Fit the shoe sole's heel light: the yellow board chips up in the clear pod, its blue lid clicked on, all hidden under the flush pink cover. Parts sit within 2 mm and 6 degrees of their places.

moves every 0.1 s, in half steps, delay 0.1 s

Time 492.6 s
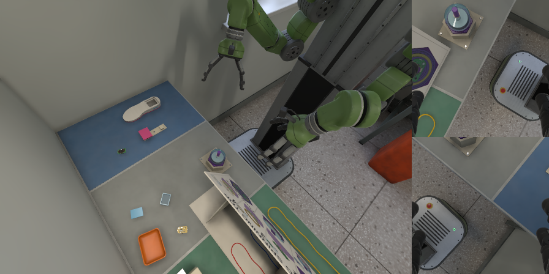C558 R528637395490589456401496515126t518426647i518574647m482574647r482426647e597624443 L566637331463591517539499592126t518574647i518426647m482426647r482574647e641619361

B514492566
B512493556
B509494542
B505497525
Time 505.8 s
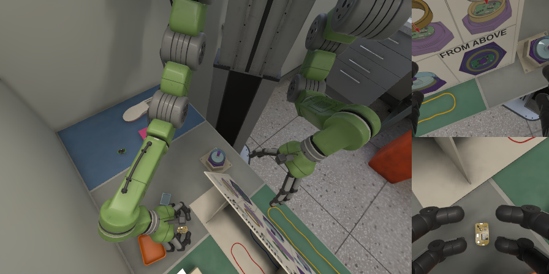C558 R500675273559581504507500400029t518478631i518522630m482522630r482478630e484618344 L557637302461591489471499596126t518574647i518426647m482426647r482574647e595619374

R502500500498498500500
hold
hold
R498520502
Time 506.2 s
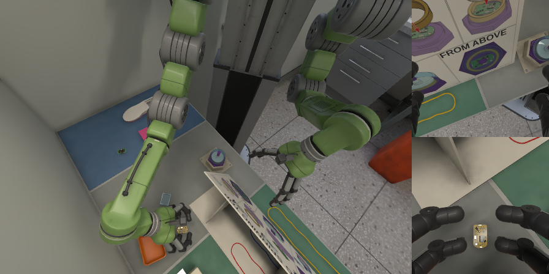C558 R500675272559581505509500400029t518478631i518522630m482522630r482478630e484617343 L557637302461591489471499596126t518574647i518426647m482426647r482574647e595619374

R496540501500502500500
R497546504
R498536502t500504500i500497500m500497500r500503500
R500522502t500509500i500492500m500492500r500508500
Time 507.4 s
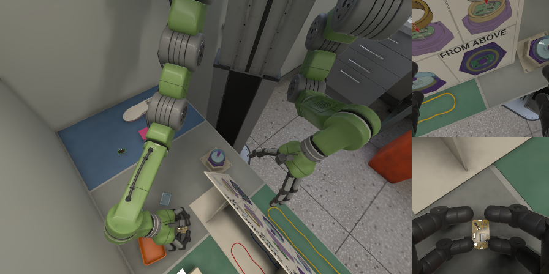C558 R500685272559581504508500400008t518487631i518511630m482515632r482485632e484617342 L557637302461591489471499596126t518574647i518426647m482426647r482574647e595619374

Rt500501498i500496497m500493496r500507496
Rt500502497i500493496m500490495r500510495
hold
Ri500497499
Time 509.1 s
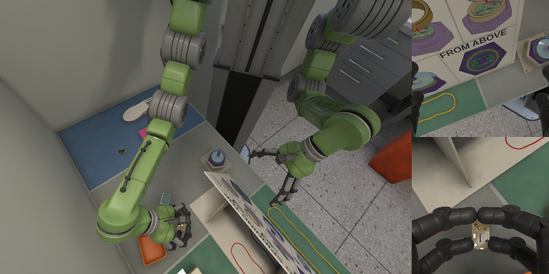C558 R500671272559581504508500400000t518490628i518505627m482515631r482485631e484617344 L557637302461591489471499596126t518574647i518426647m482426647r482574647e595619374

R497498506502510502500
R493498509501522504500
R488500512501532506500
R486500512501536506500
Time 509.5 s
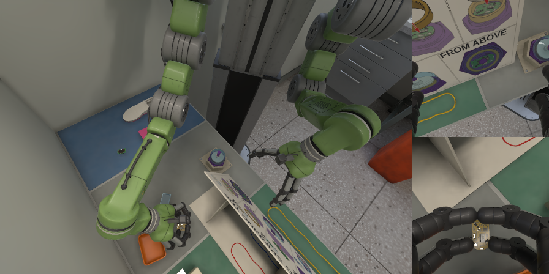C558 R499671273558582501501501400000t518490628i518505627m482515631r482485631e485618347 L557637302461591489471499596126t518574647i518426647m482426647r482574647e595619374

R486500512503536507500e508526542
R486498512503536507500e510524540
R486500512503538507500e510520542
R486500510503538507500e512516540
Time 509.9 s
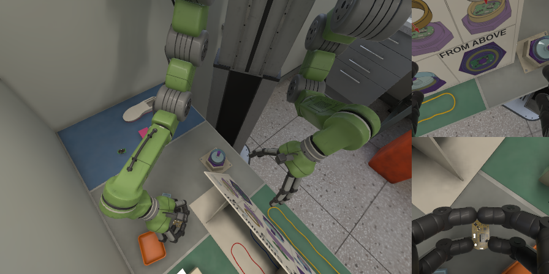C558 R496672275552584488475502403000t518490628i518505627m482515631r482485631e486624356 L557637302461591489471499596126t518574647i518426647m482426647r482574647e595619374

R488500512503536507500e513514538
R488500512503536507500e513514536
R486500512503536507500e511512534
R486502510503538507500
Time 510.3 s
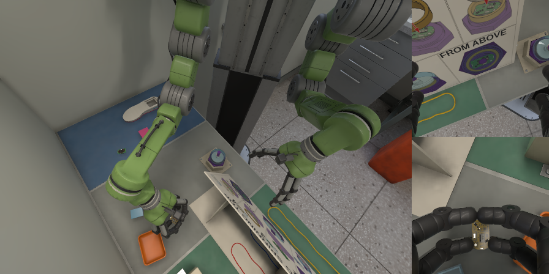C558 R493672277544587477450502413000t518490628i518505627m482515631r482485631e489627364 L557637302461591489471499596126t518574647i518426647m482426647r482574647e595619374

R486502510503538507500
R488502510505536507500
R488504510505536505500
R488504510505536505500
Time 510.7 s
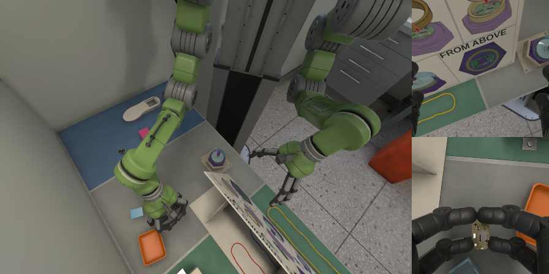C558 R490672278532590470429502430000t518490628i518505627m482515631r482485631e491629370 L557637302461591489471499596126t518574647i518426647m482426647r482574647e595619374

R486504510505536505500
R486504510505536505500
R486504510505538505500
R488506510506538503500
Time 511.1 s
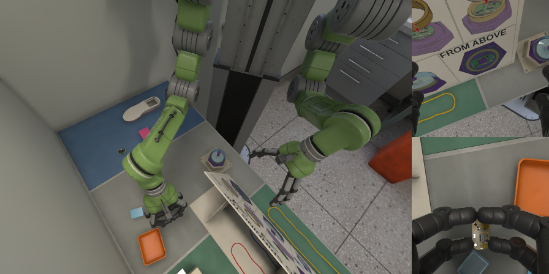C558 R487673280521592466413502451000t518490628i518505627m482515631r482485631e493629374 L557637302461591489471499596126t518574647i518426647m482426647r482574647e595619374

R488506510506536503500
R486506510508536503500
R487504508508536503500
R489506508508538503500
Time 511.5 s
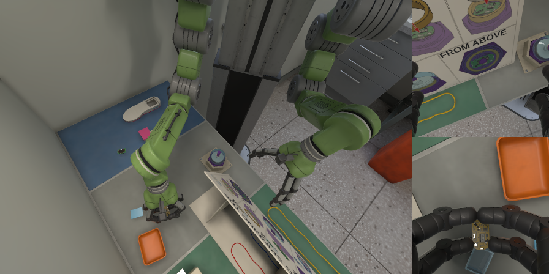C558 R484675282510594466403502475000t518490628i518505627m482515631r482485631e494629377 L557637302461591489471499596126t518574647i518426647m482426647r482574647e595619374

R488506510506538503500
R486506510506536503500
R489506508506532503500
R491504507506528503500
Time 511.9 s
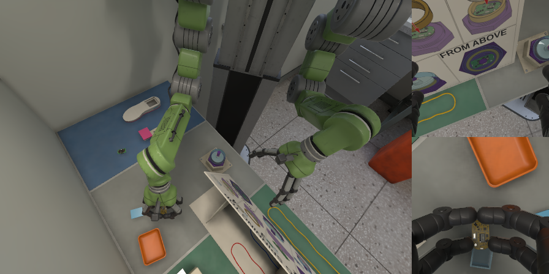C558 R480677284500595470400501502000t518490628i518505627m482515631r482485631e495629377 L557637302461591489471499596126t518574647i518426647m482426647r482574647e595619374

R493502505504518501500
hold
R500498502500500500500
hold
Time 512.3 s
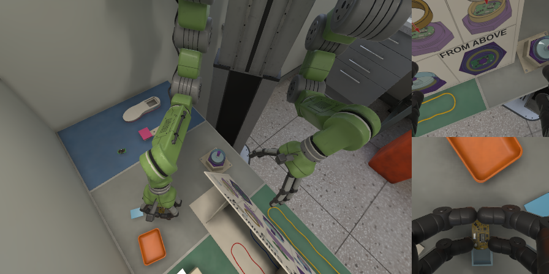C558 R479677284496596473401500516000t518490628i518505627m482515631r482485631e495629376 L557637302461591489471499596126t518574647i518426647m482426647r482574647e595619374

R501500504
R502504514
R504508527
R505512537
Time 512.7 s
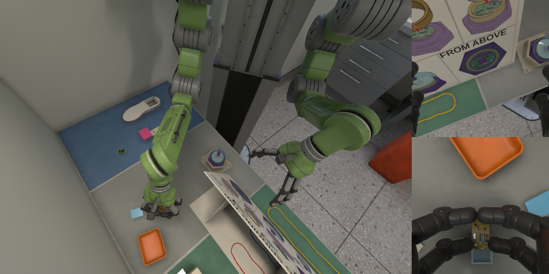C558 R479678286496596473401500515000t518490628i518505627m482515631r482485631e495629378 L557637302461591489471499596126t518574647i518426647m482426647r482574647e595619374

R506514541
R505516533
R503514523
R501510510
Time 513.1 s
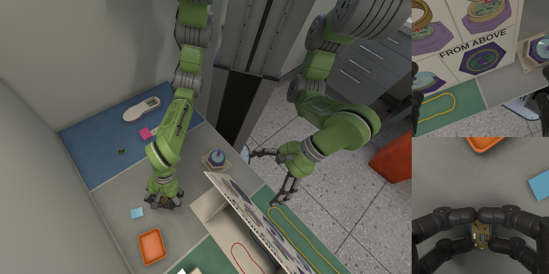C558 R480681293496596473401500515000t518490628i518505627m482515631r482485631e496630385 L557637302461591489471499596126t518574647i518426647m482426647r482574647e595619374

hold
hold
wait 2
R500500502
R500504502
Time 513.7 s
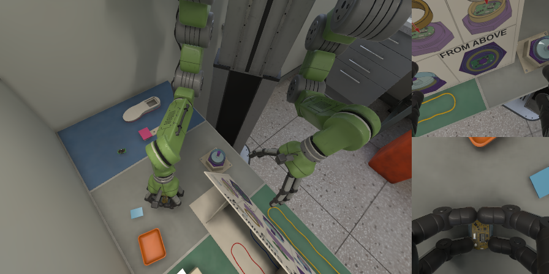C558 R480682293496596473401500515000t518490628i518505627m482515631r482485631e497630386 L557637302461591489471499596126t518574647i518426647m482426647r482574647e595619374

R500506502
R502506502
R502506500
R500508502
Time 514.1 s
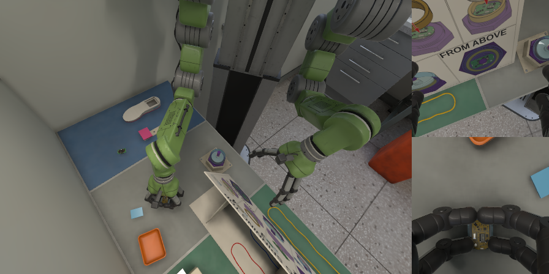C558 R480683294496596473401500515000t518490628i518505627m482515631r482485631e497630386 L557637302461591489471499596126t518574647i518426647m482426647r482574647e595619374

R500506502
hold
hold
hold
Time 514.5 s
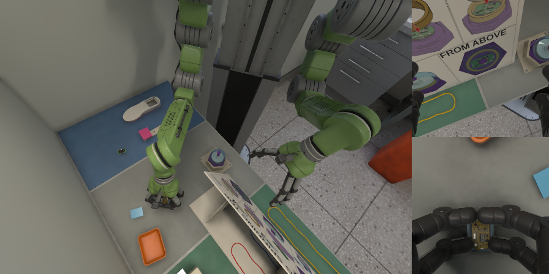C558 R480684293496596473401500515000t518490628i518505627m482515631r482485631e497630386 L557637302461591489471499596126t518574647i518426647m482426647r482574647e595619374

Rt500499500i500501500m500491495r500509495
Rt500495502i500507502m500497498r500503498
Rt500491502i500514503m500504499r500496499
Rt500491503i500514504m500506500r500494500
Ri500510502m500507500r500493500
Rt500497501m500504501r500496501
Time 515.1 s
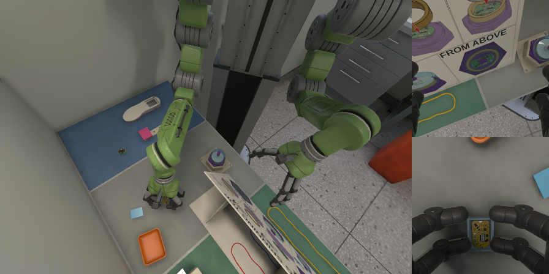C558 R480684293496596473401500515021t518481630i518518630m482519630r482481630e497630386 L557637302461591489471499596126t518574647i518426647m482426647r482574647e595619374

Rm500501500r500499500
hold
R500494502
R500486502
R500472502
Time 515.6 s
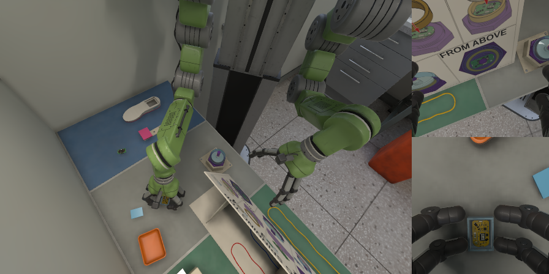C558 R480684293496596473401500515026t518479631i518521631m482521631r482479631e497630386 L557637302461591489471499596126t518574647i518426647m482426647r482574647e595619374

R500458502
R502448502
R502446500
R500458500
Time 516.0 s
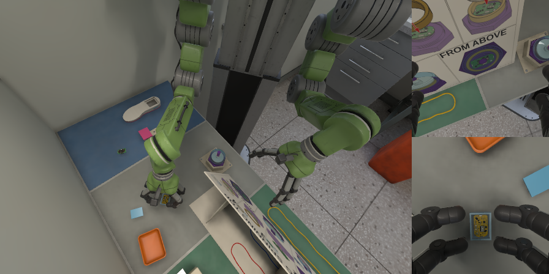C558 R480675294496596472401500515026t518479631i518521631m482521631r482479631e497629386 L557637302461591489471499596126t518574647i518426647m482426647r482574647e595619374

hold
R500494502
hold
hold
hold
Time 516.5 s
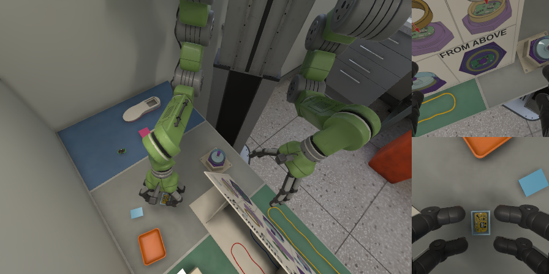C558 R480671293496596473401500515026t518479631i518521631m482521631r482479631e496628385 L557637302461591489471499596126t518574647i518426647m482426647r482574647e595619374

B500501499
B497506491
B493515477
B488526460
B485536446
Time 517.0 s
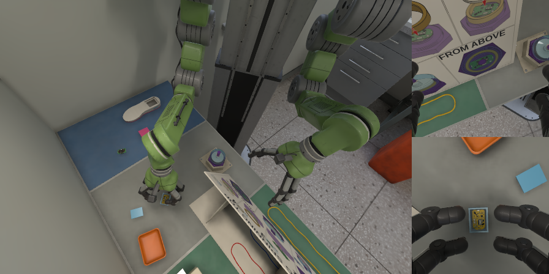C558 R479672296495596473402500518026t518479631i518521631m482521631r482479631e499628387 L556637303461592491474499596126t518574647i518426647m482426647r482574647e597619373

B482544435
B480548430
B480549427
B481547430
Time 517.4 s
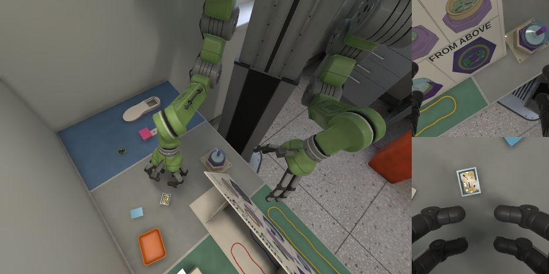C558 R481671313490596474406500535026t518479631i518521631m482521631r482479631e515628398 L558637306459591497491499600126t518574647i518426647m482426647r482574647e610619368

B483542437
B486534449
B490524463
R496502501 B494513480
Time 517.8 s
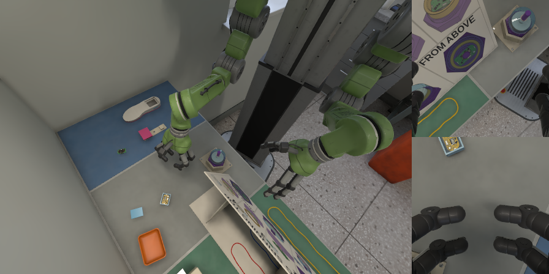C558 R486671329486596476414500551026t518479631i518521631m482521631r482479631e535628407 L561637308459591505509499600126t518574647i518426647m482426647r482574647e622619360

hold
hold
hold
hold
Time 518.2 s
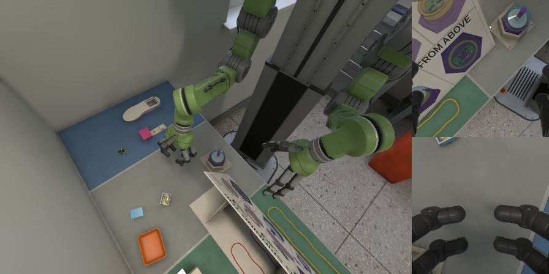C558 R487671332485596477416500554026t518479631i518521631m482521631r482479631e539628408 L560637309460591506513499599126t518574647i518426647m482426647r482574647e624619358

hold
hold
hold
hold
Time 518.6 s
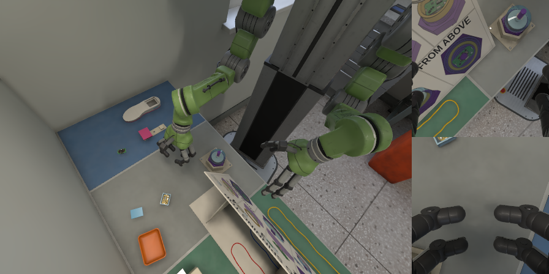C558 R487671332485596477416500554026t518479631i518521631m482521631r482479631e538628408 L560637309460591506513499599126t518574647i518426647m482426647r482574647e624619358

hold
R490498486498504502500t500497500i500503500m500503500r500497500
R478494469495510505500t500495500i500505500m500505500r500495500
R465492447491514507500
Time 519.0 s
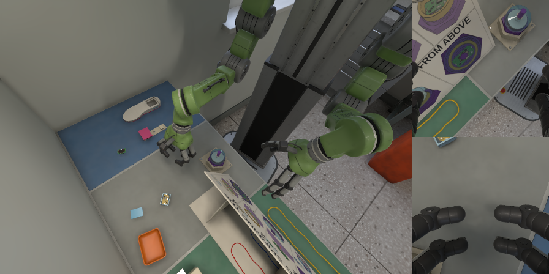C558 R486671331484596476416500555027t518478631i518521631m482521631r482478631e538628408 L560637309460591506513499599126t518574647i518426647m482426647r482574647e624619358

R457490433489518508500
R451492422486520510500
R447494418486522512500
R445502417486524514500
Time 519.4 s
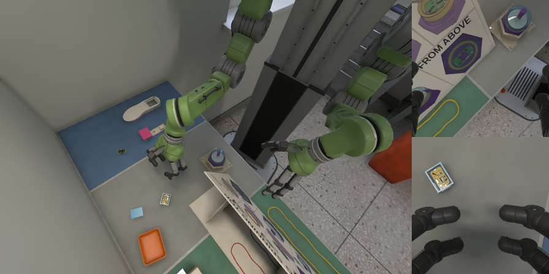C558 R477670317476593473424500565036t518474631i518526631m482526631r482474631e532627398 L560637309460591506513499599126t518574647i518426647m482426647r482574647e624619358

R445506417486524514500
R447516418486522514500
R449522418488522514500
R453526422488520514500
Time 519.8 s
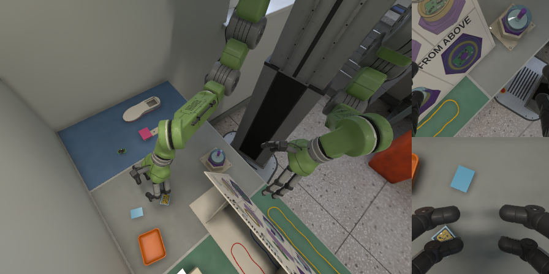C558 R465672300464588470436499576036t518474631i518526631m482526631r482474631e526624386 L560637309460591506513499599126t518574647i518426647m482426647r482574647e624619358

R454524429488518514500
R464520442490514511500
R474514458493512509500
R487508480
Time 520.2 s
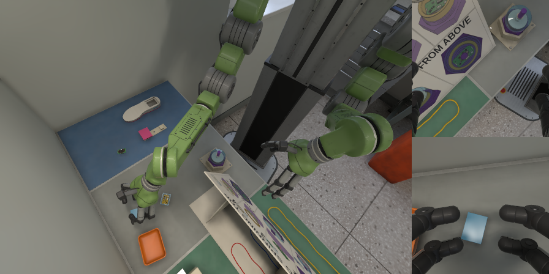C558 R455677285452583470446500584036t518474631i518526631m482526631r482474631e520619372 L560637308460591506513499599126t518574647i518426647m482426647r482574647e624619358

hold
hold
hold
hold
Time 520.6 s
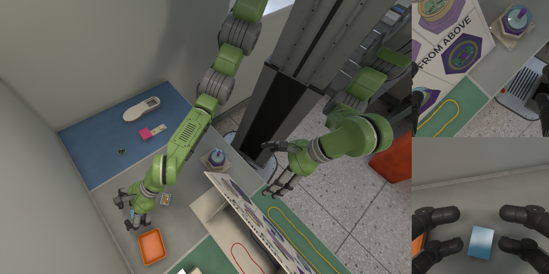C558 R453678282450581470449500586036t518474631i518526631m482526631r482474631e520618370 L560637309460591506513499599126t518574647i518426647m482426647r482574647e624619359

R500498500
R500506500
R502522502
R501534504
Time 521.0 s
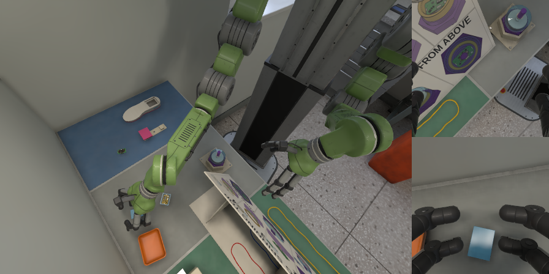C558 R453679282450581470449500586036t518474631i518526631m482526631r482474631e519617369 L560637309460591506513499599126t518574647i518426647m482426647r482574647e624619358

R501534504
R502522500t500508500i500494500m500494500r500506500
R502512502t500513500i500489500m500489500r500511500
Ri500488500m500488500r500512500
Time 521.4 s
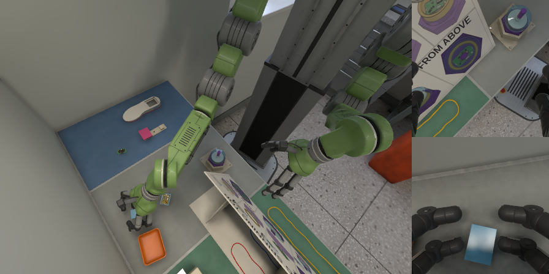C558 R453685282450581470449500586029t518478631i518523631m482523631r482477631e519617369 L560637309460591506513499599126t518574647i518426647m482426647r482574647e624619359

Rt500500499i500498499m500498499r500502499
Rt500498498i500499497m500496496r500504496
Rt500499497i500498496m500493494r500507494
Rm500493496r500507496
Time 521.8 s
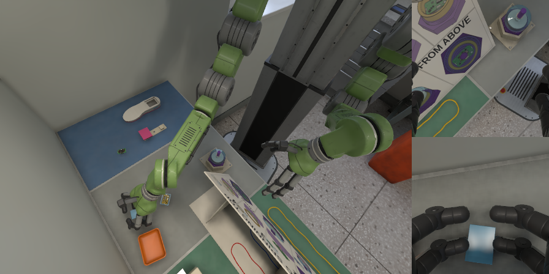C558 R453685283450581470449500586018t518483629i518516629m482520631r482480630e519617369 L560637309460591506513499599126t518574647i518426647m482426647r482574647e624619359

Rt500501499i500498499
hold
hold
hold
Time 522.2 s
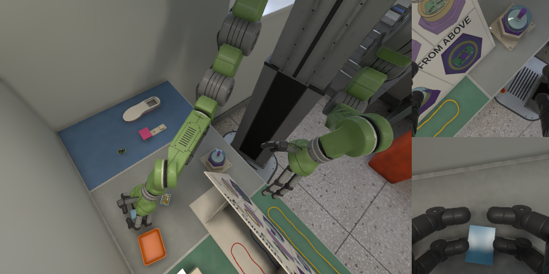C558 R453686282450581470449500586014t518484628i518514627m482520630r482480630e519617369 L560637309460591506513499599126t518574647i518426647m482426647r482574647e624619358

hold
R502494500
R502484500
R502470502
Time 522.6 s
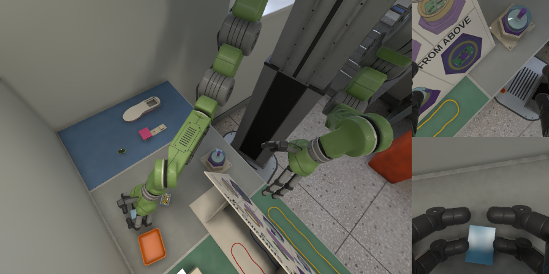C558 R453685282450581470449500586014t518484628i518514627m482520630r482480630e519617369 L560637309460591506513499599126t518574647i518426647m482426647r482574647e624619358

R499454504
R500444502
R500444502
R500456502
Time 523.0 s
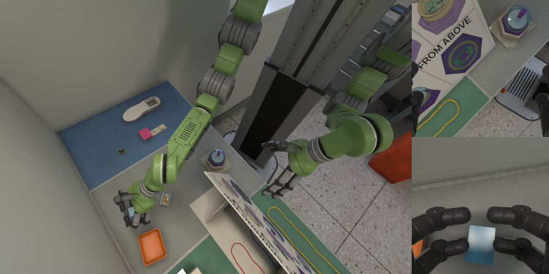C558 R453676282450581470448500586014t518484628i518514627m482520630r482480630e520618370 L560637309460591506513499599126t518574647i518426647m482426647r482574647e624619358

R500478502
hold
hold
hold
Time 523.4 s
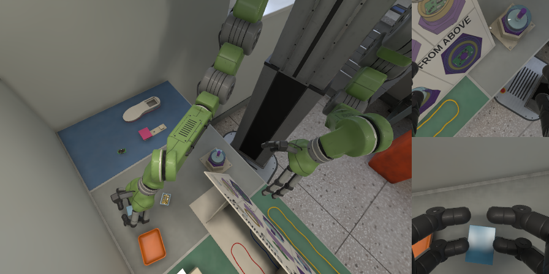C558 R453672283450581470449500586014t518484628i518514627m482520630r482480630e520617370 L560637309460591506513499599126t518574647i518426647m482426647r482574647e624619358

hold
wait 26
R512498504500490500500t500501500i500498499m500491496r500509496
R523498505500478500500t500505498i500493497m500486493r500514493
R531500507500468500500i500492497m500485492
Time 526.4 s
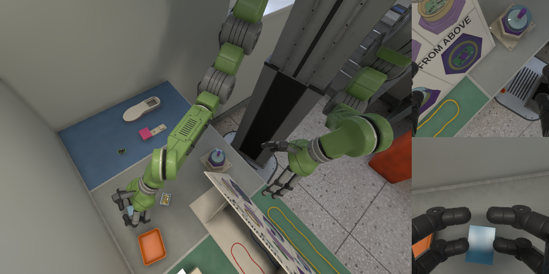C558 R455672283451581468445500583012t518485628i518513627m482520630r482480630e520618371 L560637308460591506513499599126t518574647i518426647m482426647r482574647e624619358

R535500507498464500500r500515492
R537502507498462500500i500498499
R537504507500462500500
R535506507500462500500
